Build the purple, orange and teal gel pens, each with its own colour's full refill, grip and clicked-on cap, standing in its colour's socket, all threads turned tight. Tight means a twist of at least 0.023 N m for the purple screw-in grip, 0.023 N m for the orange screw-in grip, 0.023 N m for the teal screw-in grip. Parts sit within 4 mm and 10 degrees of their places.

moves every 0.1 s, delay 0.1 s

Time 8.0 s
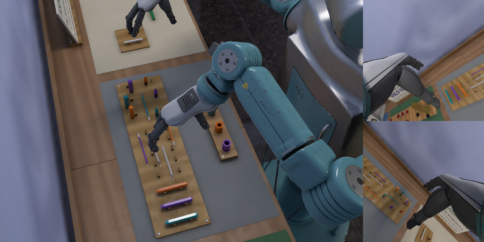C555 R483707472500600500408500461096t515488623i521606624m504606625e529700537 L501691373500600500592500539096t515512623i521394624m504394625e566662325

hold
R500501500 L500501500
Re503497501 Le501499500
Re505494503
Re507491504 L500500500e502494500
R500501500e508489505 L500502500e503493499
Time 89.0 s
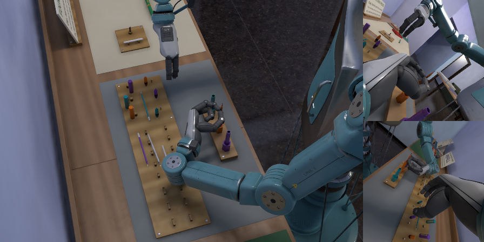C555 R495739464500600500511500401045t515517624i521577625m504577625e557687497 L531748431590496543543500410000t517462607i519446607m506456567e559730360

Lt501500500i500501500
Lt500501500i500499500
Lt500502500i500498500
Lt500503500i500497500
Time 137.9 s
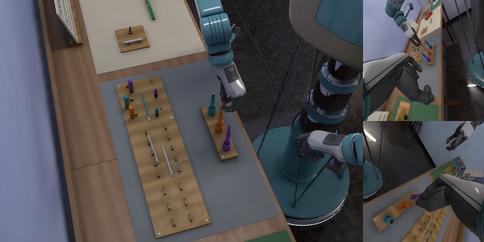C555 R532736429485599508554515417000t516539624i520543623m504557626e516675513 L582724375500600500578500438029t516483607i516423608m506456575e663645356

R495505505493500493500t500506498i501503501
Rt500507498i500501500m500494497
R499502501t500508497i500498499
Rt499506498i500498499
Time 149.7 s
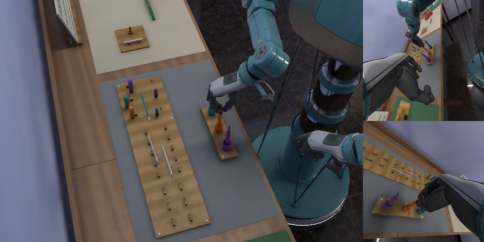C555 R530744430500600500401500511002t514538624i521557625m504553625e559702500 L582724375500600500578500438029t516483607i516423608m506456575e663645357

R500500500500485501500t500499500i500502500m500502500
R500500500500473500500t500498500i500502500m500503500
R500500500500462500500t500498500i500503500m500504500
R500500500500452500500t501495500i500504500m500507500e459481539
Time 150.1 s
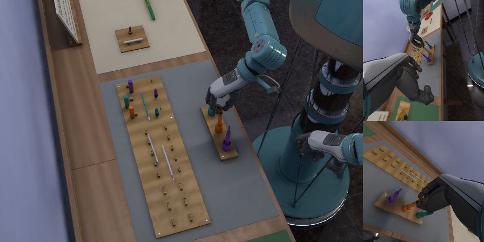C555 R530744429500600500402500481007t514535624i522559626m504555624e555701506 L582724375500600500578500438029t516483607i516423608m506456575e663645357

R501500500501445500500i500503500m500506501
R500500501501441500500t501497500
R500500501500441499500m500502501
R501499500500443498500
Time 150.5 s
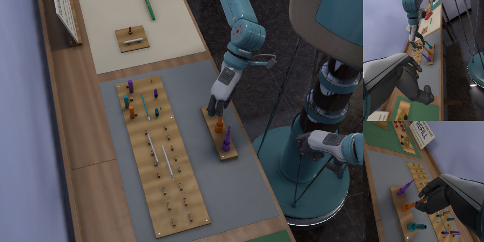C555 R531745430499600501446500416015t515531624i522562626m504561625e536691521 L582724375500600500578500438029t516483607i516423608m506456575e663645357

R500499500500446499500m500501500
R498499500499452499500
R498499500499458499500e468465481
R498499500500461499500
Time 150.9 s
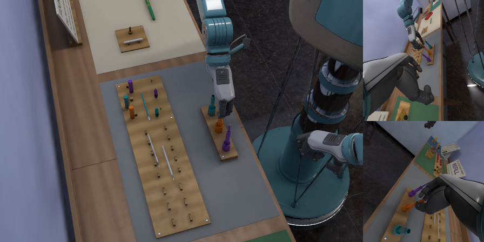C555 R531745430499600500518500402016t515531624i522563626m504562625e518674521 L582724375500600500578500438029t516483607i516423608m506456575e663645357

R497500500501461500500
R499500499500460500500
R500499499500458499500
R500499499500452499500
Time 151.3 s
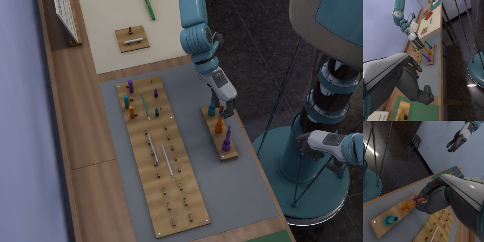C555 R530745430499600500569501427016t515531624i522563626m504562625e511667512 L582724375500600500578500438029t516483607i516423608m506456575e663645357

R500499499500446500500
R500500499500442500500
R500500500500441500500
R500500500501441500500
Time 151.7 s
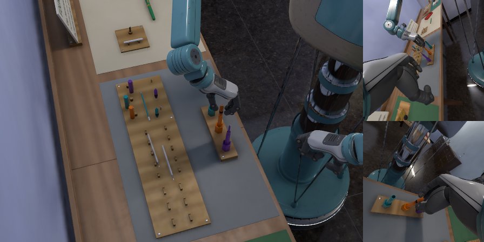C555 R530744430500600499600500498016t515531624i522563626m504562625e513669494 L582724375500600500578500438029t516483607i516423608m506456575e663645357

R500500500501441501500e514492449
R500500499500441501500
R499500499500444502500e513490464
R499500500501463501500
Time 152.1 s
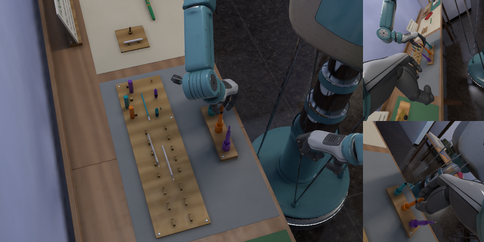C555 R530744430501600499567500574016t515531624i522563626m504562625e518667474 L582724375500600500578500438029t516483607i516423608m506456575e663645357

R499500500501485501500
hold
hold
R501500499t500502500i499497500m500498500
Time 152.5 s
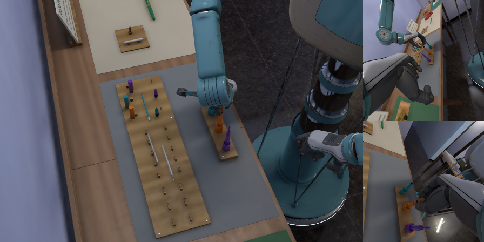C555 R530744430500600500549500587016t515531624i522563626m504562625e521665468 L582724375500600500578500438029t516483607i516423608m506456575e663645357

R501500499499501500500t500505500i499494500m500495500
R501500499499502500500i500494500
R500501500500505500500t500505500i500494500m500495500
R500500500500514500500t500504500i500493500m500495500
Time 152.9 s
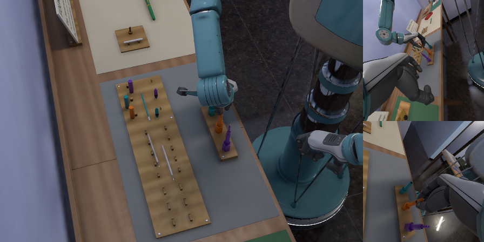C555 R530744430500600500551501586008t515535624i521558626m504558625e520665469 L582724375500600500578500438029t516483607i516423608m506456575e663645357

R500500500500525500500t500499500i500499499m500495500
R500500501500538500500m500495500
R500501501500549500500t501505499i500494498m500500499
R500500501499553499500t501509498i499491498m500500499e483503541
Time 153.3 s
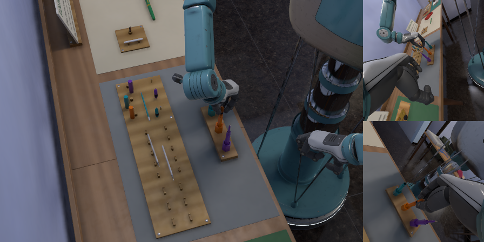C555 R530744430499600500582501557005t515534625i521556625m504553625e518667474 L582724375500600500578500438029t516483607i516423608m506456575e663645357

R500500500499554499500t501512497i499489498m500499499
R500500500499554499500t501512497i499490497m500497499
R500500500500554500500t502511496
R500500500500554500500
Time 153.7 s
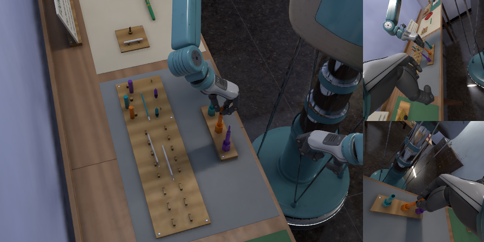C555 R530744430499600500598501481001t514537625i521553626m504553625e512668493 L582724375500600500578500438029t516483607i516423608m506456575e663645357

R500501500499553499500t503511496e495493544
R500501500499549499500
R501500500500545499500e503500530
R502500500499542499500e513514529
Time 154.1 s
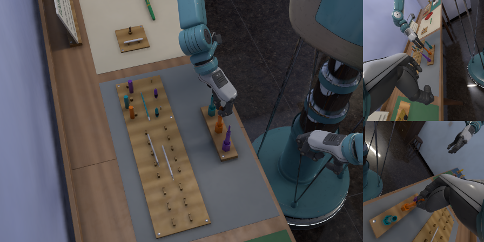C555 R530745430499600500559501419001t514537624i522553626m504553625e510666510 L582724375500600500578500438029t516483607i516423608m506456575e663645357

R501500500499542500500e521524528
R500500499500542500500
R500500498500546500500
R499501499500551500500
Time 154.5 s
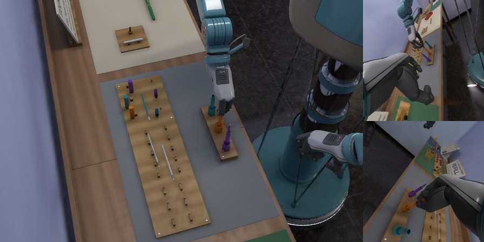C555 R531744430500600500502500400001t514537624i522553626m504553625e517674521 L582724375500600500578500438029t516483607i516423608m506456575e663645357

R498501499499555501500
R498500500500556501500
R499500500500556500500t503511497i499491496m501499499
R500501500500555500500
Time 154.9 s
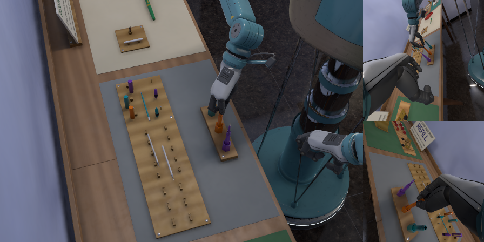C555 R530744429500600499431500428001t514537624i522553626m504553625e536691522 L582724375500600500578500438029t516483607i516423608m506456575e663645357

R500502500501555500500
R501501500501553500500e542518452
R502500499501537500500
hold
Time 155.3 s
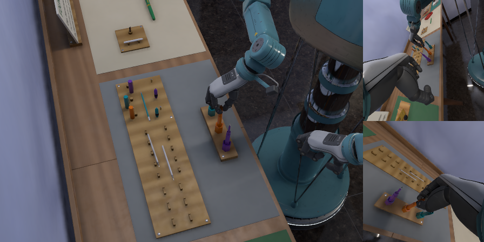C555 R530744430500600498400500496001t514537624i522553626m505553625e556702507 L582724375500600500578500438029t516483607i516423608m506456575e663645357

R501501499501503500500t504509497
Rt504508498i499492497m500499500
hold
Rt503507498i499494498
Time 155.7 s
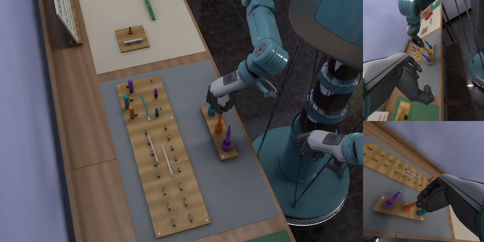C555 R530745429500600499400500503002t515536625i522553626m505553625e559703503 L582724375500600500578500438029t516483607i516423608m506456575e663645356

R501500500501499500500t501503499i499497499m500500499
R500500500500498500500t499500500i499500500
R500500500500493500500t500499500i500501500m500501500
R500500500500486500500t500498500i500502500m500502501
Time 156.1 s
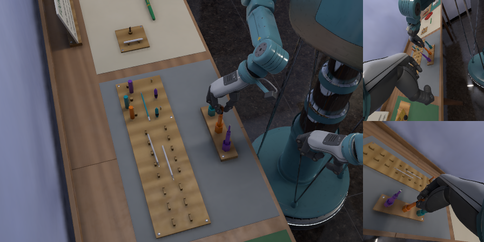C555 R530744429500600499400500500004t514535625i522554626m505554624e559703503 L582724375500600500578500438029t516483607i516423608m506456575e663645357

R500500500500475500500i500502499m500503500
R500500500500465500500t500496499i500505499m500505500
R500500501500455500500t500495499i500508499m500506500e460481536
R500500500500448500500t501498500m500505501
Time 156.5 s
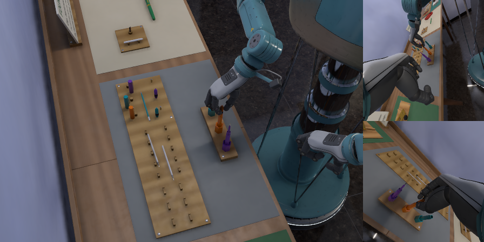C555 R531745429499600500408499460010t514532624i522557625m505558624e552700511 L582724375500600500578500438029t516483607i516423608m506456575e663645356

R500500500500445500500i499504500
R501500500500444500500m500502500
R501500500500445499500
R500499501500447499500
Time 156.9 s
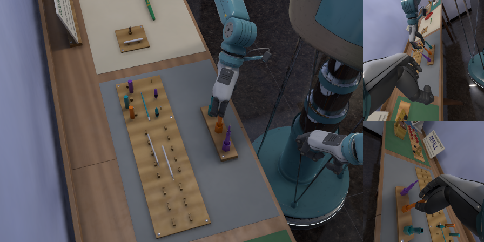C555 R531745430499600500466500406016t515531625i521563625m505562625e531687523 L582724375500600500578500438029t516483607i516423608m506456575e663645357

R498499501500452499500
R498499500500458499500e467465480
R498500500500461500500
R497500500500461500500
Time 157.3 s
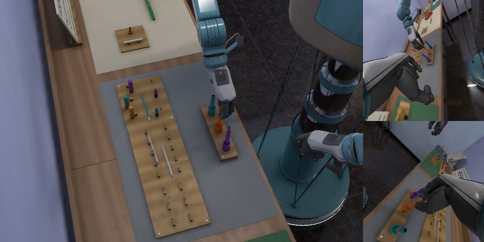C555 R531745430499600500532500405016t515531625i521563625m505562625e515671519 L582724375500600500578500438029t516483607i516423608m506456575e663645356

R499499499500460500500
R500499499500458499500
R501500499500452500500
R500499499500447500500
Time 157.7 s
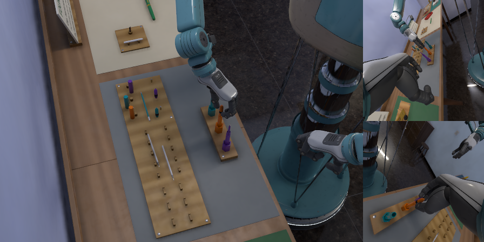C555 R530745430499600500580500440016t515531625i521563625m505562625e511668509 L582724375500600500578500438029t516483607i516423608m506456575e663645356

R500499499500444500500
R500500500501443500500
R500500500501444501500e512495447
R500500500500444501500
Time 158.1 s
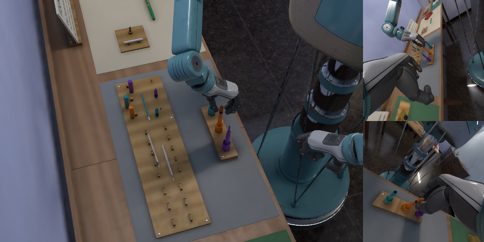C555 R530745430501600499599500517016t515531625i521563625m505562625e514670489 L582724375500600500578500438029t516483607i516423608m506456575e663645356

R500500499500444501500e514490456
R500501499501447502500
R499500499501466502500
hold
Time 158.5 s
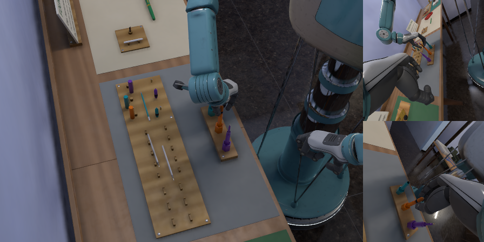C555 R530744430500600499559500580016t515531625i521563625m505562625e519666471 L582724375500600500578500438029t516483607i516423608m506456575e663645357

hold
R499500500500500500500
R500500500
Rt500504500i500498501m500498501
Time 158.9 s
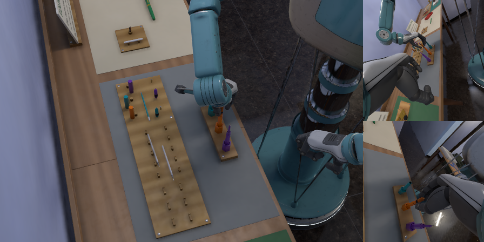C555 R530744430500600500556500583016t515531625i521563625m505562625e520666469 L582724375500600500578500438029t516483607i516423608m506456575e663645357

Rt500506500i500496501m500496501
R500500500500501500500i500495500m500496500
R500500500500503500500t500505500i500493500m500494500
R500500500500506500500t500505500i500493500m500494500
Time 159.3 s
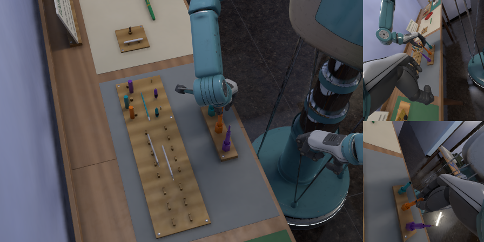C555 R530744430500600500556500583008t515536625i521559626m505559625e520666469 L582724375500600500578500438029t516483607i516423608m506456575e663645357

R500500501500514500500t500500499i500498500
R500500501500525500500t500500499m500494499
R500501500500540500500t501507498i500493498m500499499e488503525
R500500500500553499500t501511497i499491497m500499498
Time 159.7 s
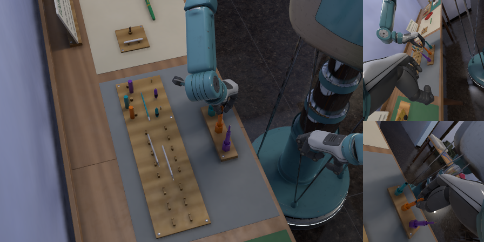C555 R530744430500600500577500564004t515535625i521557626m505552625e519667473 L582724375500600500578500438029t516483607i516423608m506456575e663645357

R500500501500559499500t502514496i499489496
R500500501499560500500m500499499e486502554
R500500500499559500500
R500500500499558499500
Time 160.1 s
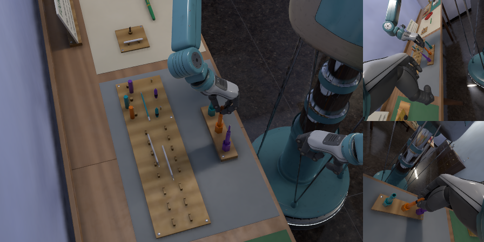C555 R530745430499600500599501484001t513538624i521556626m505552624e513668491 L582724375500600500578500438029t516483607i516423608m506456575e663645357

R501500500499553499500t505512497
R501500500499547500500e496492534
R501500500500543500500
R502500500500541499500e508508527
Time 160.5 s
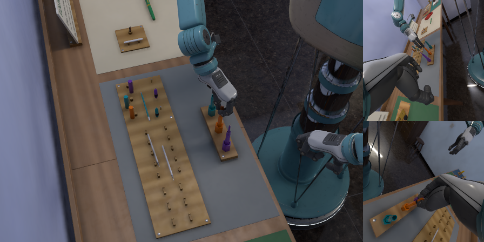C555 R530745430499600500562501421001t513538625i521556626m505552624e510666510 L582724375500600500578500438029t516483607i516423608m506456575e663645357

R503500499499541499500e522526530
R501500499499543500500e530533527
R500500499500546500500
R499500499500549500500
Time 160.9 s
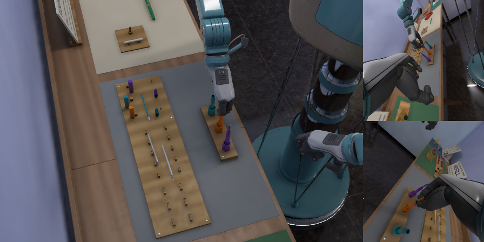C555 R531745430500600500505500400001t513538625i521556626m505552624e517674521 L582724375500600500578500438029t516483607i516423608m506456575e663645357

R499500499500554500500
R499500499500559500500t506512496i499489496
R499501499500561501500
R499501500500561501500
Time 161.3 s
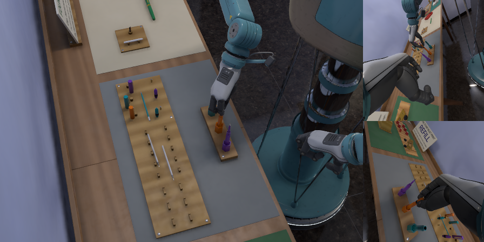C555 R531744429501600499432500426001t514538625i521556626m505552624e536690522 L582724375500600500578500438029t516483607i516423608m506456575e663645357

R500501500501560500500e553527454
R501501500501558500500e539516449
R502501500501539500500
hold
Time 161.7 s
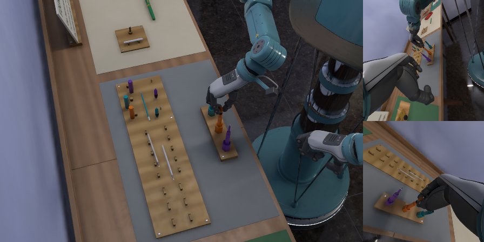C555 R530745429500600498400500500001t514538625i521557626m505551624e557702505 L582724375500600500578500438029t516483607i516423608m506456575e663645357

R501500500t505510497i499490497
R501500500501500500500t504507498i499492498m500502501
Rt503505499
Rt503504499i500493498
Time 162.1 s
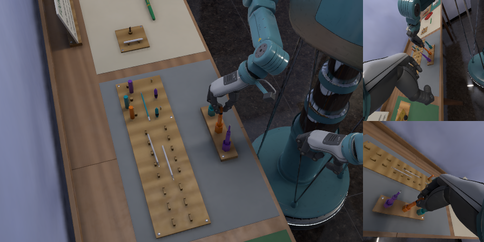C555 R531744430500600499400500506002t515538625i521557627m505552624e560703502 L582724375500600500578500438029t516483607i516423608m506456575e663645357

Rt501502500i500497499m500499500
R500501500500498500500t500501500i500501500m500499499
R500501500500492500500t500500499i500502500m500500499
R500500500500485500500t500499500i500502500m500502500
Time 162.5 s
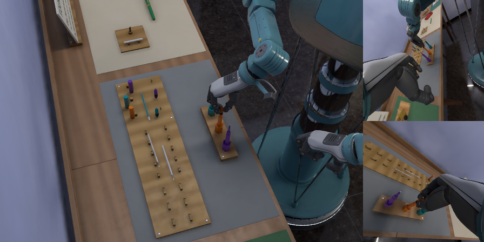C555 R531745429500600499400500504003t514536625i521558627m505552624e559703502 L582724375500600500578500438029t516483607i516423608m506456575e663645357

R500500500500474500500t501498499i500503499m500503500
R500500500500464500500t501495499i500506499m500506500e470489531
R500500500500455500500t501494500m500509501
R500500500500448500500t500496500i500503499m500508501
